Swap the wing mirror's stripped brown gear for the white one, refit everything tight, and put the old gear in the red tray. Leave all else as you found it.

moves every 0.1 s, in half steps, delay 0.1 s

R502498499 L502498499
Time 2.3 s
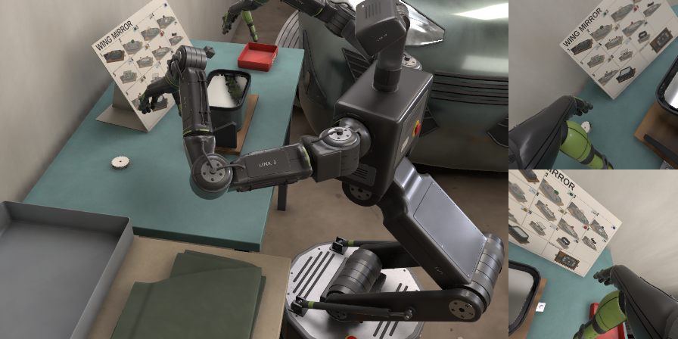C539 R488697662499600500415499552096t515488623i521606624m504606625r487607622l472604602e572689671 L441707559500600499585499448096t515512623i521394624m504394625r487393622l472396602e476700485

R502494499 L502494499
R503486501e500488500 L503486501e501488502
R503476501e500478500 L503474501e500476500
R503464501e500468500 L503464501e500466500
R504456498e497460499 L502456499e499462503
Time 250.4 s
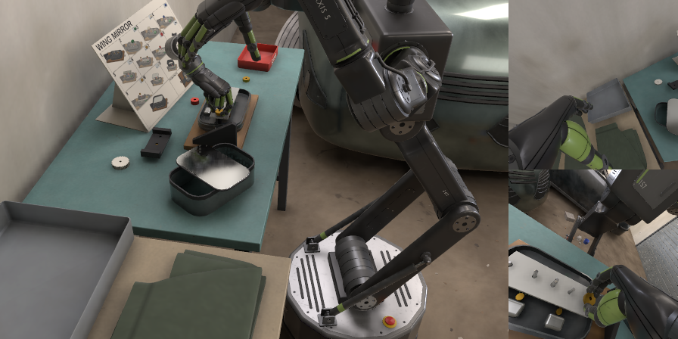C539 R473724591500600499598500479016t516533624i524565626m506563625r490541559l479540554e502653639 L486612459501600500600499508096t515512623i521394624m504394625r487393622l472396602e553622444

R502498499501386502500t500520492r499501498l500501499e492478438
R502498499500386500500
R503498501500386500500
R503498501500386500500r500501499l500501499
R503498501501386502500
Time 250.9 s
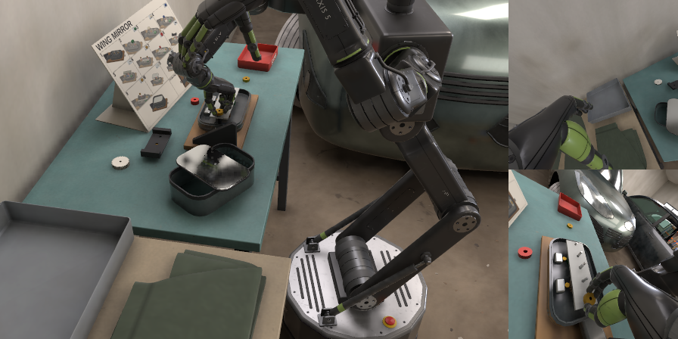C539 R474724591500600500568500573016t516533624i524564626m506563625r490542557l479541552e499648625 L487612459501600500600499508096t515512623i521394624m504394625r487393622l472396602e553622444

R503498501498388501500
R503498503498386501500
R503498503500386500500e509460531
R503498503500388500500
R503498503500390500500
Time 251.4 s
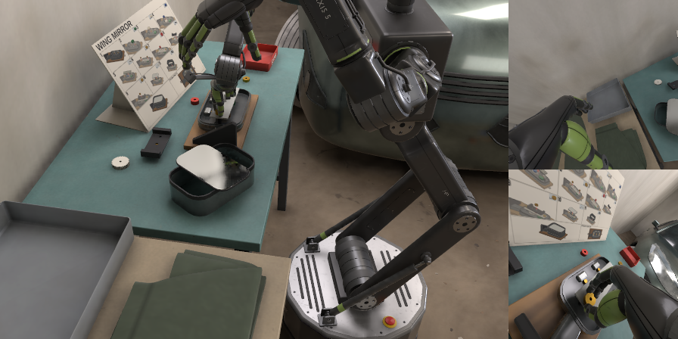C539 R474724591500600500470500595016t515532624i524564625m506563625r490542556l478541551e501639630 L487612459501600500600499508096t515512623i521394624m504394625r487393622l472396602e553622444

R504496505499390498500e522480574
R504496505497390499500e529512601
R502496505497388499500e540526616
R502496505498388501500e551526615
R501494506498390501500
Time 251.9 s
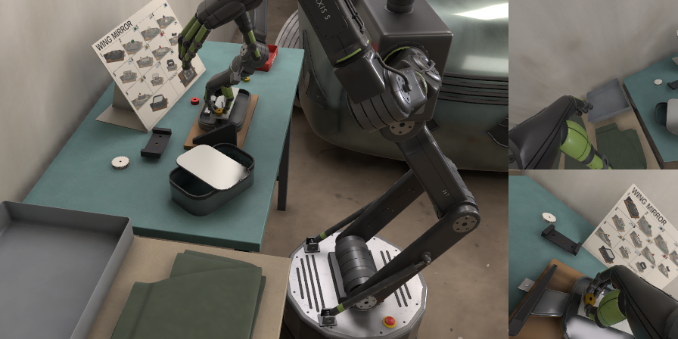C539 R474724591501600500402501522016t514532624i524564625m506563625r490542556l478541551e508637652 L486612459501600500600499508096t515512623i521394624m504394625r487393622l472396602e553622444

R500494504498392501500
R500496504497400499500e532466532
R500496504497440499500
R499496503498480501500
hold
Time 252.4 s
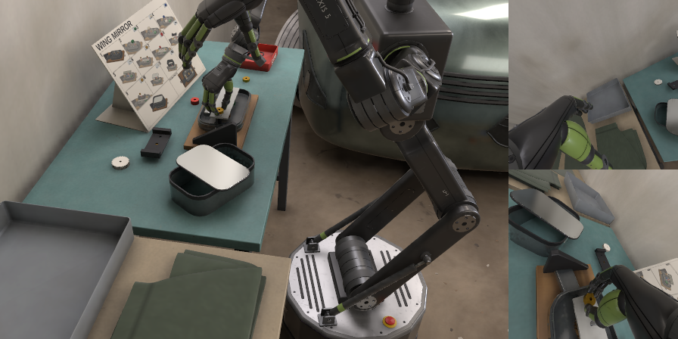C539 R474723592500600501421500438016t514532624i524564625m506563625r490542556l478541551e518633667 L487611459501600500600499508096t515512623i521394624m504394625r487393622l472396602e553622444

hold
hold
hold
hold
R499498503
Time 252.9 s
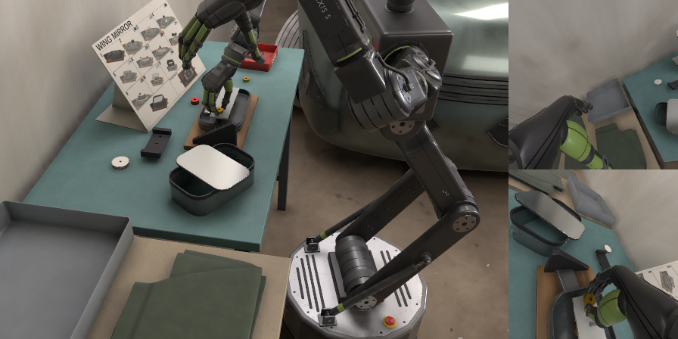C539 R474723592500600500422500438016t514532624i524564625m506563625r490542556l478541551e518633667 L487612459501600500600499508096t515512623i521394624m504394625r487393622l472396602e553622444

hold
hold
hold
R501482502e506492504
R502466504e512494512
R502456505500502500500t503520493i497487495m500491496e517494519
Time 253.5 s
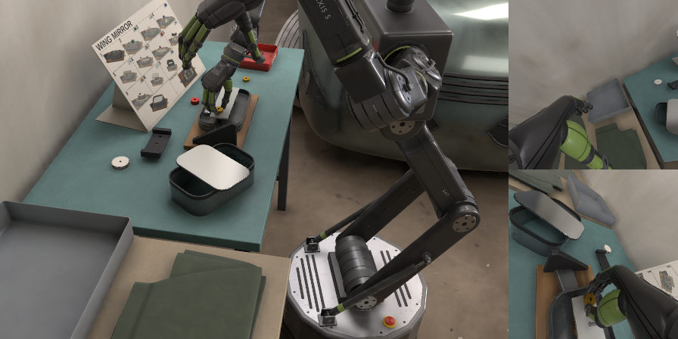C539 R474722592500600500422500438016t514532624i524564625m506563625r490542556l478541551e519632667 L486612459501600500600499508096t515512623i521394624m504394625r487393622l472396602e553622444

R503456512500508500500t503517494i497488496m500492497e519502522
R502468530500526500500t502514496i498490497m500494498e526518534
R499478553500544500500e533538545
R497490578500564500500t502516495e535544546
R496496596500580500500t502518494i498489496m500493497e535528539
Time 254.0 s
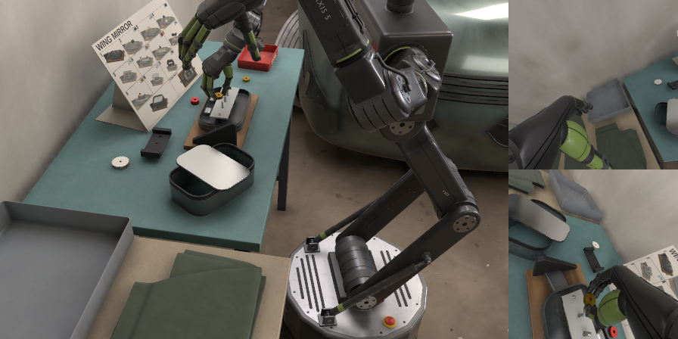C539 R474713598500600500411500454017t515531624i524564625m506563625r490542556l478541551e525636675 L487612459501600500600499508096t515512623i521394624m504394625r487393622l472396602e553622444

R497498606500588500500t503520493i497487496m500492497e529516526
R496498609500594500500t503521493m500491497e521510517
R495498612503596501500e514504511
R495500612503596501500
R495498614502596499500
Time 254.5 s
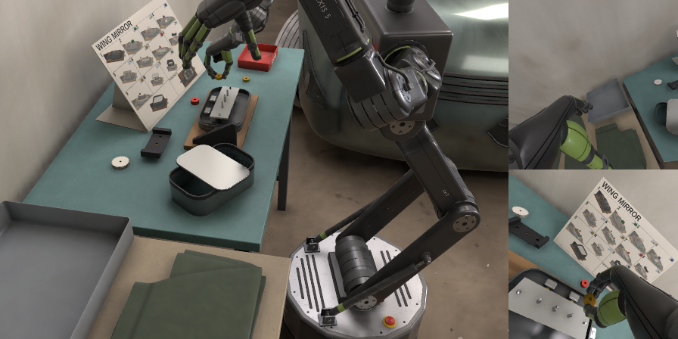C539 R472712627500600499406500533016t515532624i524564625m506563625r490542556l478541551e533641683 L487612460501600500600499508096t515512623i521394624m504394625r487393622l472396602e553622444

R495498612502594499500
R495498607502590499500
R496500600502586499500e490498493
R499510586502576499500
R498522569502560499500
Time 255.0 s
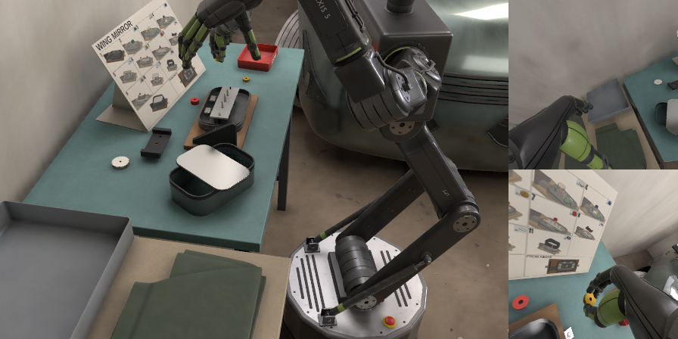C539 R471712656500600499463501593016t516532624i524564626m506563626r490542556l478541551e534643684 L486612460501600500600499508096t515512623i521394624m504394625r487393622l472396602e552622444

R499542546502540499500
R499556527502522499500
R500564511t501521492i498486495
R502564504501502502500
R503560501
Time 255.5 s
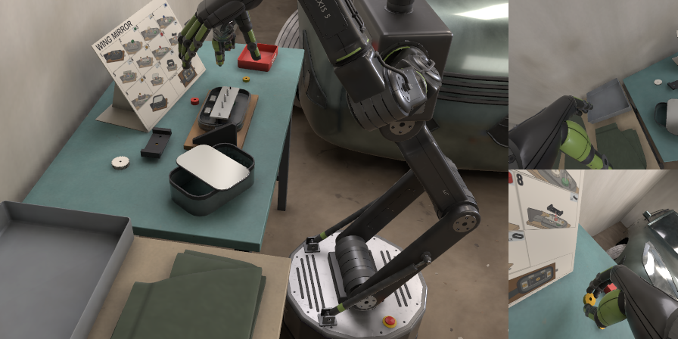C539 R470725667500600500496500600016t516532624i524564626m506563626r490542556l478541551e530647681 L486612460501600500600499508096t515512623i521394624m504394625r487393622l472396602e553622444

R504552498
R502540499
R503526501
R503510501
R502502499
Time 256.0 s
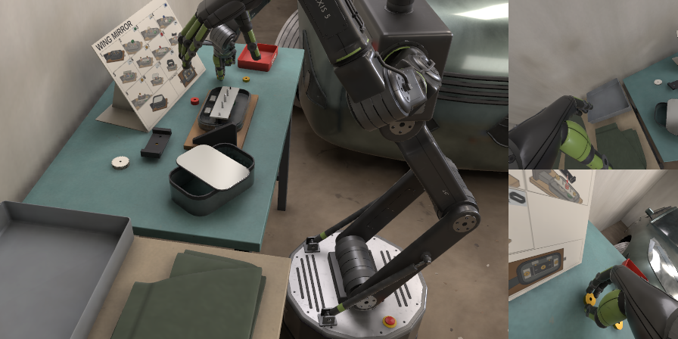C539 R470738667500600500496500600016t514532624i525563625m507563626r490542556l478541551e527653679 L486612460501600500600499508096t515512623i521394624m504394625r487393622l472396602e553622444

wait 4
R502496499
Rt504521493
R502496499
hold
hold
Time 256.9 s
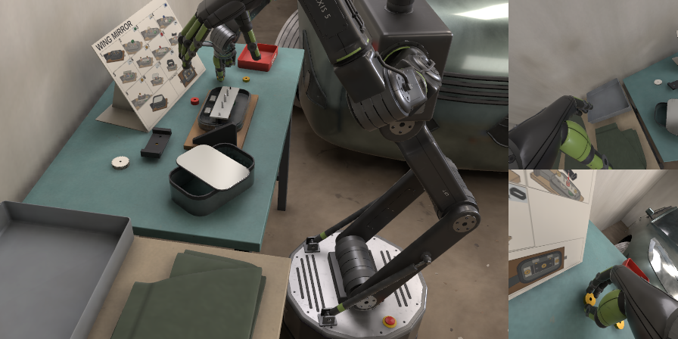C539 R470738667500600500496500600016t515532624i525563625m507563626r490542556l478541551e527653679 L486612460501600500600499508096t515512623i521394624m504394625r487393622l472396602e553622444

R502498499
R502502499
R502508499
R503510501
R503508501
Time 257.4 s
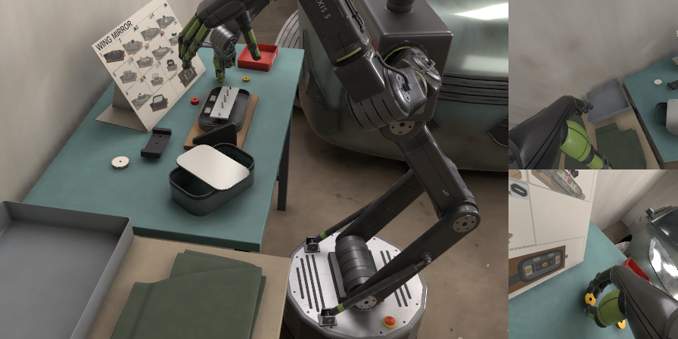C539 R470740667500600500496500600016t515532624i525563625m507563626r490542556l478541551e527653679 L486612460501600500600499508096t515512623i521394624m504394625r487393622l472396602e553622444

R503508501
R503498501
hold
hold
hold
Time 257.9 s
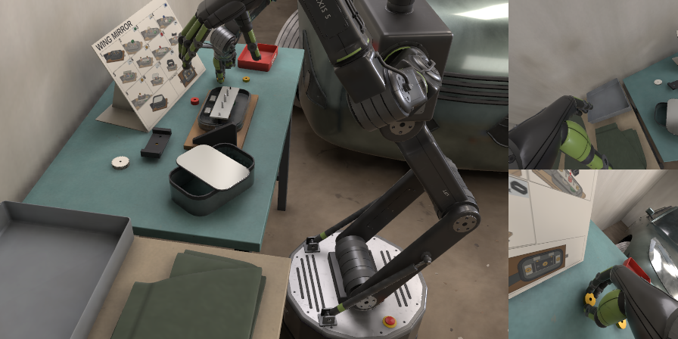C539 R470740667499600500496500600016t516531624i525563625m507562625r490542556l478541551e527653679 L486612460501600500600499508096t515512623i521394624m504394625r487393622l472396602e553622444

hold
hold
Rt501515495i498491497m500494498
R503498501t500505499i499497499m500498499
Rt500499500i500501500m500501500
Rt500497500i500503500m500504500
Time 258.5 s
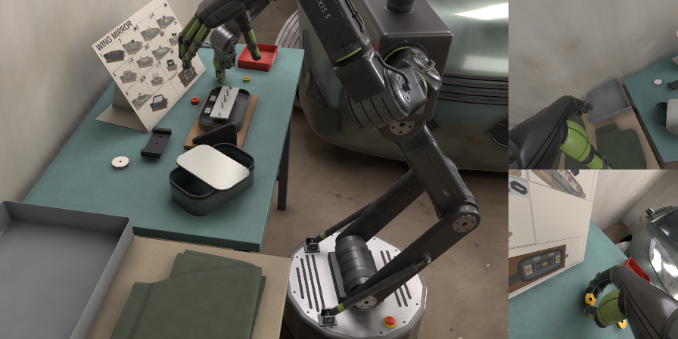C539 R470740667499600500496500600017t515531624i525563625m507563626r490542556l478541551e527653679 L486612460501600500600499508096t515512623i521394624m504394625r487393622l472396602e553622444

Rt500495500i500505500m500506500
Rt500493500i499508500m500509500r500498503l500499504
Ri499505500m500506500r500498506l500499503
R502496499t500497500i499502500m500502500r500498505l501498506
Rl501499504
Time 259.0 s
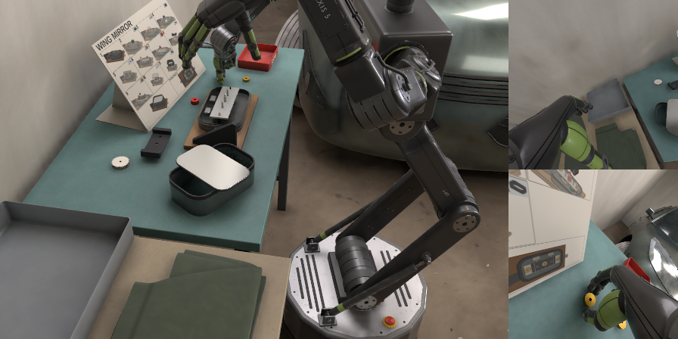C539 R470740667500600500496500600033t515523624i524571625m507571626r490541559l478541554e527653679 L486612460501600500600499508096t515512623i521394624m504394625r487393622l472396602e553622444

Rr500500502l500500503
Rr500500502l500500502
Rr500500502
Rr500500502
R503494501t500499500i500501500m500501500r500500502l501500501
R502476499r500500502
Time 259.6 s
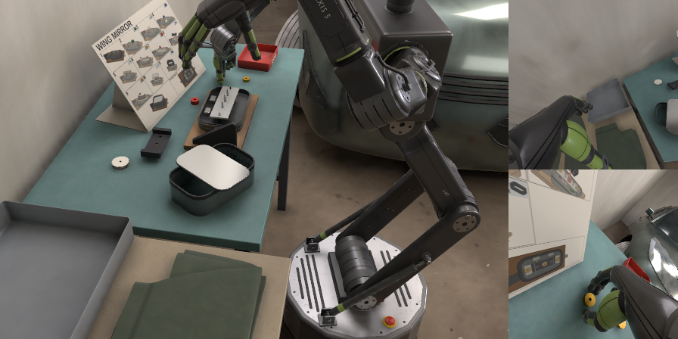C539 R470740667500600500496500600033t515522624i524571625m507571625r490540564l478539559e527653679 L486612460501600500600499508096t515512623i521394624m504394625r487393622l472396602e553622444

R500456500
R500440500m500501500
R502432499
R502426499
R501428493500496500500
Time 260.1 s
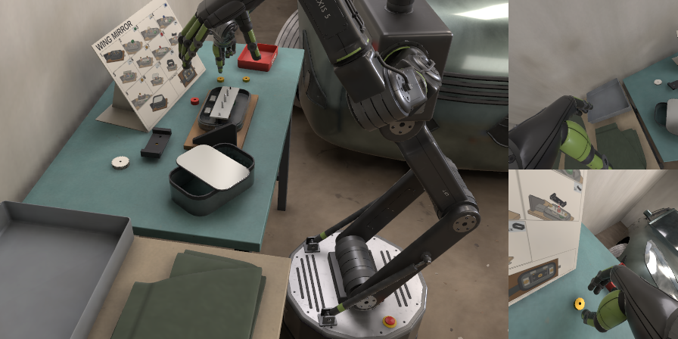C539 R470726667499600500496500600035t515522624i524572625m507572626r490540566l479539560e530649681 L487612460501600500600499508096t515512623i521394624m504394625r487393622l472396602e553622444

R504434479499484498500
R507444456499468498500t500493500i500507500m500507500
R512466427500448500500t500486500i500514500m500514500
R514486402500432500500t500487500i500513500e496486495
R516496388500424500500e490484491
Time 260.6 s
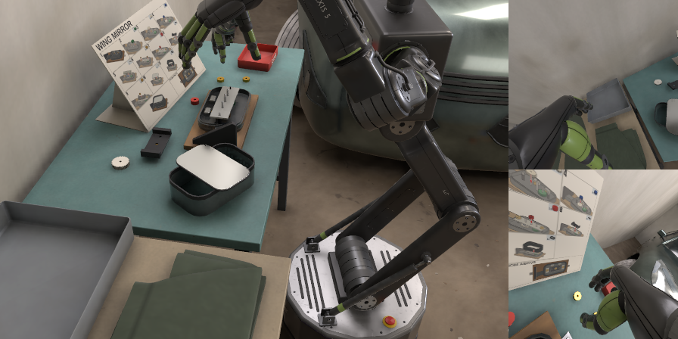C539 R472713654500600500466500594054t515513625i524582625m507582626r490540566l479539560e533644683 L487612460501600500600499508096t515512623i521394624m504394625r487393622l472396602e553622444

R517498385500422500500
R516498388499422498500
R515498395497426499500
R513498407498434501500
R513500420498444501500
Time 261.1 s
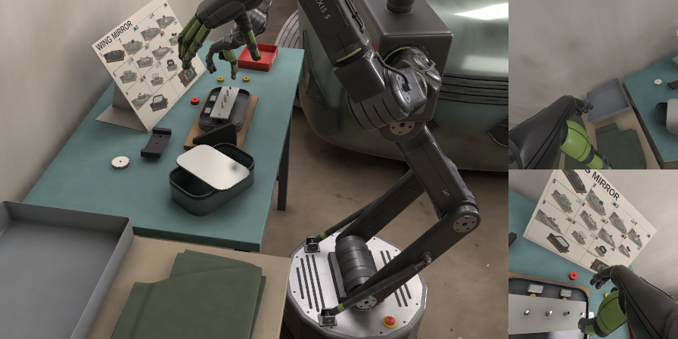C539 R475712625500600501413500549063t515508624i524586625m507586626r490540566l479539560e529641680 L486612460501600500600499508096t515512623i521394624m504394625r487393622l472396602e552622444

R511504436497454499500
R509508452497464499500e488496488
R507512471498478501500
R503514488498492501500
R504512498
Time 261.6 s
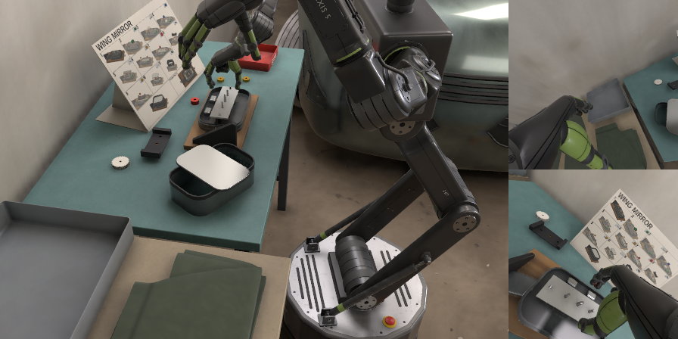C539 R477715611500600500402500518063t515508624i524586625m507586626r490540566l479539560e525641676 L486612459501600500600499508096t515512623i521394624m504394625r487393622l472396602e553622444

R501504502500500500500
R501502502
hold
hold
R503500501t500501500i500499500m500499500
R503510501499500503500
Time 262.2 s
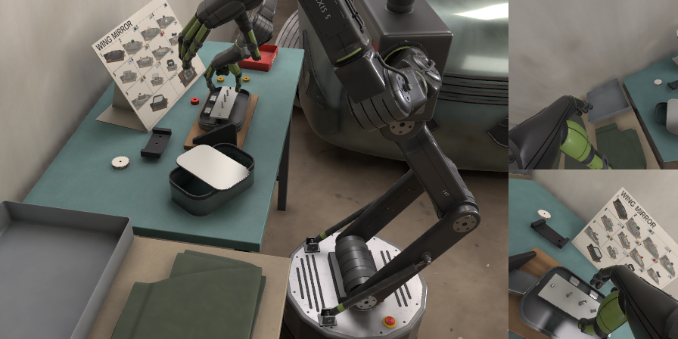C539 R477716611500600500402500518063t515508624i524586625m507586626r490540566l479539560e524642676 L487612460501600500600499508096t515512623i521394624m504394625r487393622l472396602e553622444

R503524501
R503530503499500503500
R501530502
R501530502
R503528501
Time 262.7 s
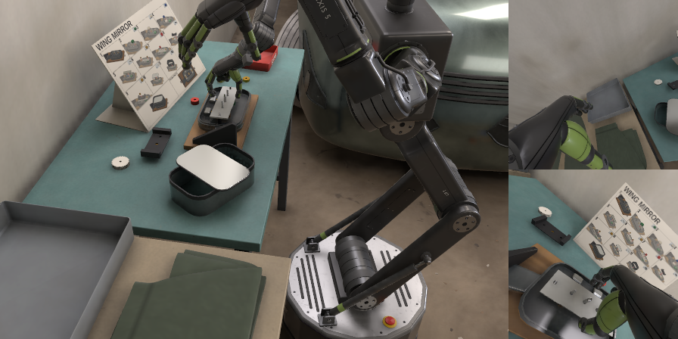C539 R477722611499600500402499518062t515509624i524585625m507585626r490540566l479539560e523645675 L486612460501600500600499508096t515512623i521394624m504394625r487393622l472396602e553622444

R503520501
R503512501t500505500i500495500m500495500
R503506501
R503504501i500495500m500495500
Rt500504500i500499500m500499500
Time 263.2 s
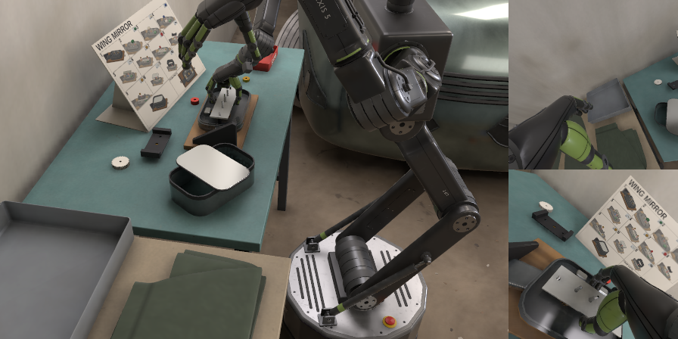C539 R477728611499600500402499518055t515512624i524582625m507582626r490540566l479539560e522648674 L486612460501600500600499508096t515512623i521394624m504394625r487393622l472396602e553622444

Ri500498500m500498499
Rt501512499i500494500m500494499r500501498l500500498
Rt501519497i499490499m499490498r500500497
Rt501521497i499489499m499489498l500500497
Rt501522496i499487498m499487497r500500497
Rr500500497l501501498
Rr500500497l501501498
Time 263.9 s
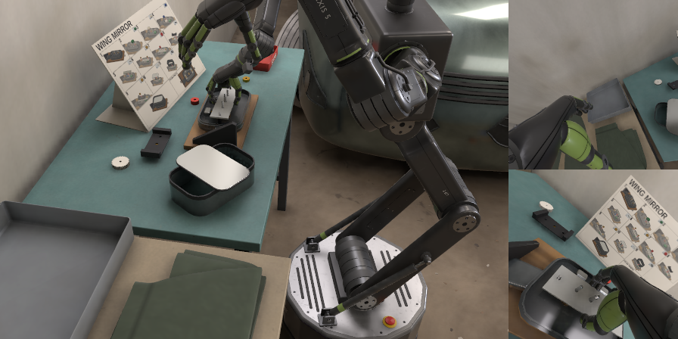C539 R477728611499600500402499518051t515515624i524580625m506580625r490540562l479539556e522648674 L486612459501600500600499508096t515512623i521394624m504394625r487393622l472396602e553622444

R503496501t502522496i499488499m500488498r500500497l501501498
R503484501l500500498
R503468501r500501497l500500498
R503460501
R503458501l500501498
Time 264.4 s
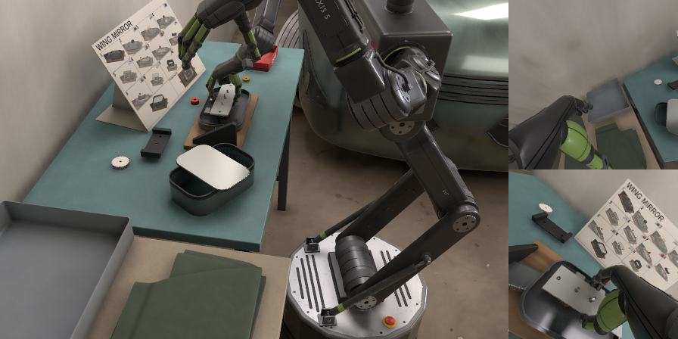C539 R477724611499600500402499517051t515515624i524580626m506580625r490541558l479540553e523647675 L486612460501600500600499508096t515512623i521394624m504394625r487393622l472396602e553622444

R501458502
R501458502r499501499
R502460505501502502500e508476503
R501462513500508500500
R503470531500522500500t501522496r500501499
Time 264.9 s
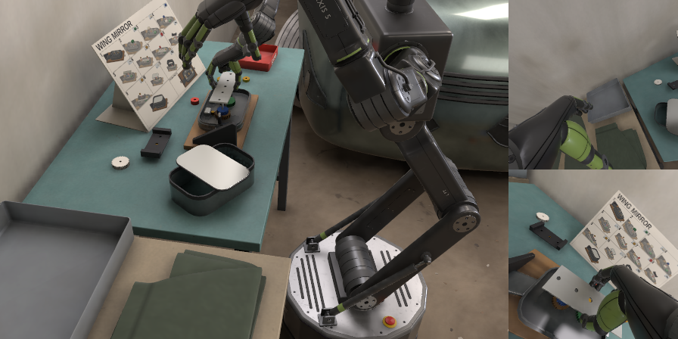C539 R478713611498600500402498519051t515515624i524580626m506580626r490542557l478541552e525642677 L487612460501600500600499508096t515512623i521394624m504394625r487393622l472396602e553622444

R505482555500536500500
R507490580500554500500
R508496602500568500500
R509498614502578499500
R509500619502580499500e529504522
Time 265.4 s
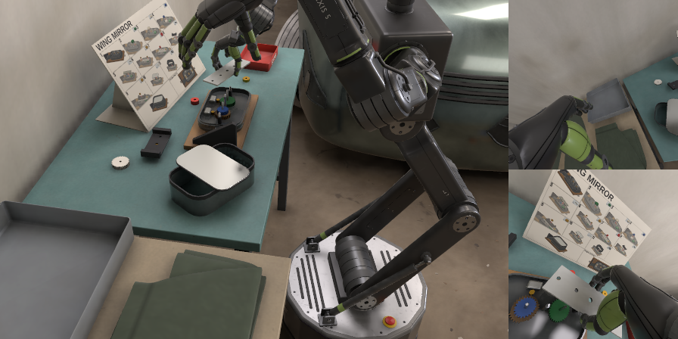C539 R479710631498600500421499561051t515515624i524580626m506580626r490542556l478541551e532642682 L487612460501600500600499508096t515512623i521394624m504394625r487393622l472396602e553622444

R510500618502580499500
R511500613502578499500
R508506603502572499500
R508516586502560499500
R505536561502542499500
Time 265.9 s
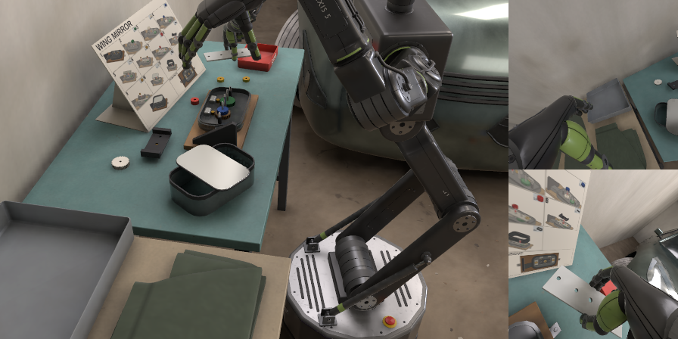C539 R481711661500600500479499598051t515515624i524580626m506580626r490542556l478541551e540644687 L487612460501600500600499508096t515512623i521394624m504394625r487393622l472396602e552622444

R503556536503524501500
R503566516503512501500
R503568503
R504564498500500500500e479514487
R502556499e479512487
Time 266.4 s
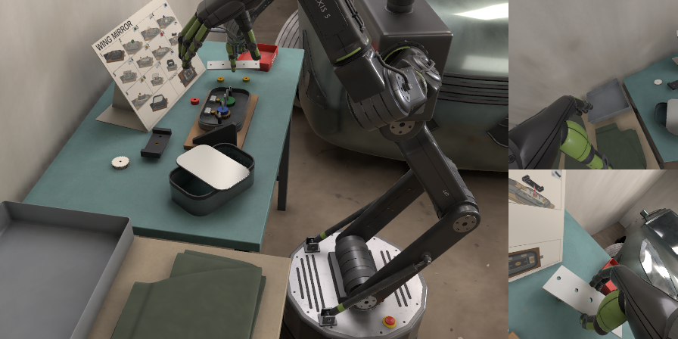C539 R482728667500600501496499600051t515515624i524580626m506580626r490542556l478541551e537649686 L486612460501600500600499508096t515512623i521394624m504394625r487393622l472396602e552622444

R503542501
R503528501
R503514501
hold
hold
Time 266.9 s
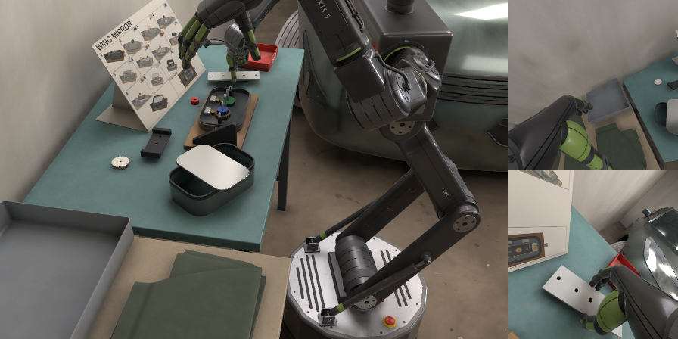C539 R482737668500600501495499600051t515515624i524580626m506580626r490542556l478541551e534652684 L486612460501600500600499508096t515512623i521394624m504394625r487393622l472396602e553622444

hold
R500498500
R500500500
R502502499
R502504499
R502504499
R502502499
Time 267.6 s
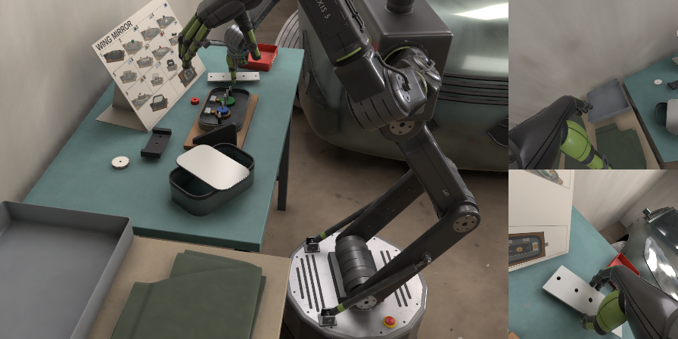C539 R481738667500600501495499600051t515515624i524580626m506580626r490542556l478541551e534652684 L486612460501600500600499508096t515512623i521394624m504394625r487393622l472396602e553622444

R503502501
R503502501
R503504501e502512499
R502498499e498500501
hold
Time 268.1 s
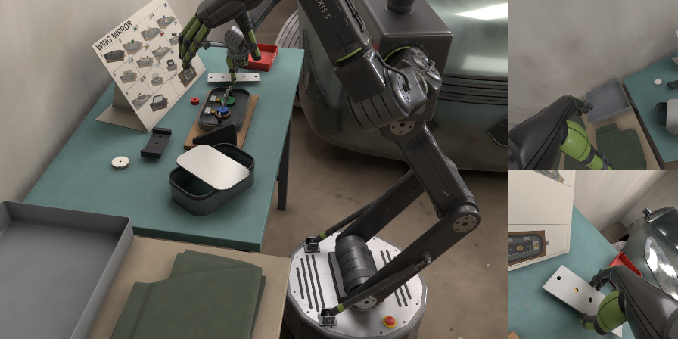C539 R481739667500600501495499600050t515515624i524580626m506580626r490542556l478541551e534653684 L487612460501600500600499508096t515512623i521394624m504394625r487393622l472396602e553622444

hold
hold
R503498501
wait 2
Rt500517497i499491499m500491498
Rt500506500i500497500m500497500
Rt500499500i500501500m500501500
Rt500497500i500503500m500503500
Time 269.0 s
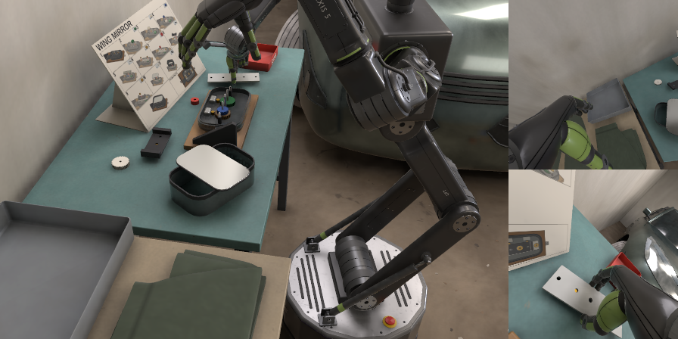C539 R481739667500600501495499600053t515513625i524580626m506581626r490542556l478541551e533653684 L486612460501600500600499508096t515512623i521394624m504394625r487393622l472396602e553622444

Rt500496500i500505500m500505500
Rt500494500i500507500m500506500r500500503l500499502
Ri500504500m500504500r500499504l500498505
Rt500498500i500501500r500498507l500499504
Rr500500504
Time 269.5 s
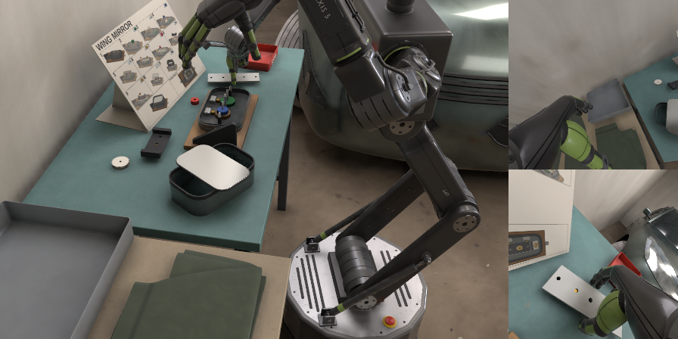C539 R481739667500600501495499600065t515507625i524587626m506587626r490542559l478540555e533653684 L486612460501600500600499508096t515512623i521394624m504394625r487393622l472396602e553622444

Rm500499500r500500504l500500502
Rr500500502
Rr500500502
Rr500500502l501500502
R502494499t500499500i500501500m500502500
R502478499r500499501
R502460499l500499501
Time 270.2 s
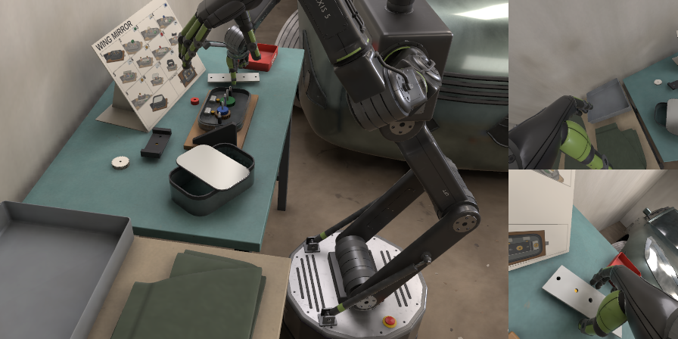C539 R481738667500600501495499600064t515507625i524587626m506586626r490541565l479540559e534652684 L486612460501600500600499508096t515512623i521394624m504394625r487393622l472396602e553622444

R503444501
R503434501
R501430497
R499430494500496500500
R497436479500486500500
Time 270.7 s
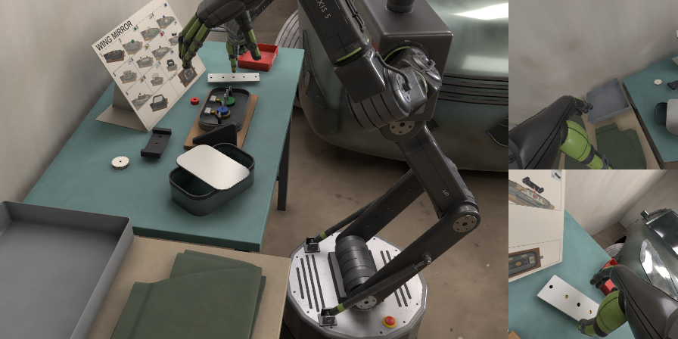C539 R482724667500600501495499600066t515506625i524587626m506588626r490540566l478539560e538648687 L487612460501600500600499508096t515512623i521394624m504394625r487393622l472396602e553622444

R499446459500476500500t500505500i500495500m500494500
R497464429500458500500t500511500i500489500m500488500
R493484405500444500500t500511500i500489500e472480482
R492496392499436498500t500503500i500499500m500498500
R493498390497434499500t501510498i500496499m500495498r500500498l501501498
